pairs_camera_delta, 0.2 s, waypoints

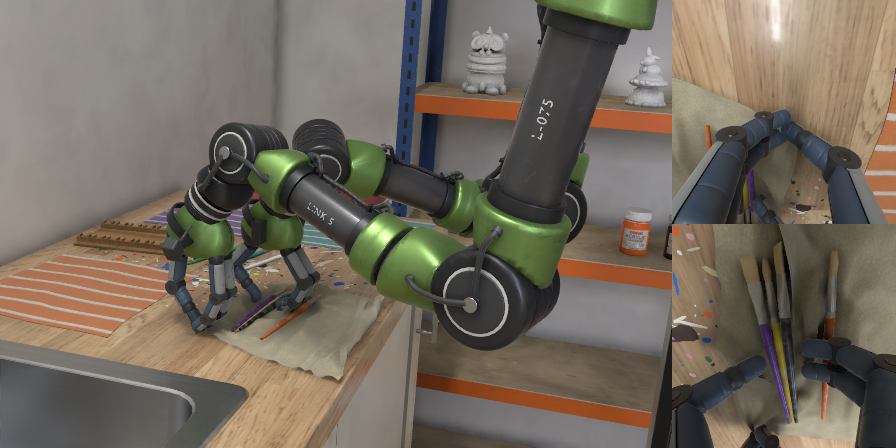R -93 115 1112, -4 96 26, 92 14 -38, 30, tips 0 -24 129, 12 23 131, -12 22 131. L -177 122 1021, -3 97 26, -93 -13 35, 0, tips 0 6 146, 12 -2 148, -12 -4 148. Base. Camera 1330, 5 -96 -27

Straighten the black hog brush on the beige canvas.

R: position x=+0 y=-20 z=+0 rotation rx=+0.0 ry=+0.4 rz=+0.6 grip=+1 thumb thumb_x=+0 thumb_y=+0 thumb_z=+0 index index_x=+0 index_y=+0 index_z=+0 middle middle_x=+0 middle_y=+0 middle_z=+0 | L: position x=+0 y=+0 z=+0 thumb thumb_x=+0 thumb_y=-18 thumb_z=-9 index index_x=+0 index_y=+15 index_z=-8 middle middle_x=+0 middle_y=+16 middle_z=-7
